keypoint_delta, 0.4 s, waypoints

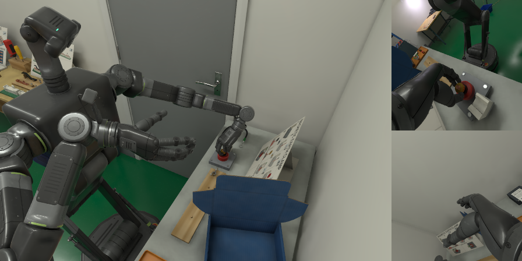R -48 397 467, 77 13 63, 61 14 -78, 96, tips 15 -12 123, 21 106 124, 4 106 125, -13 107 122, -28 104 102. L 138 891 873, 0 100 0, 83 0 56, 23, tips 15 -27 124, 23 -66 125, 6 -64 125, -10 -42 56, -22 -42 51. Base. Camera 962, 0 66 75, 100 0 0

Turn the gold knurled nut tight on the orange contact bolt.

R500500501500500499500500499t500500500 L499501502469499526531500473t500504500i500497500m500496500r500500501l500500500 B499499500
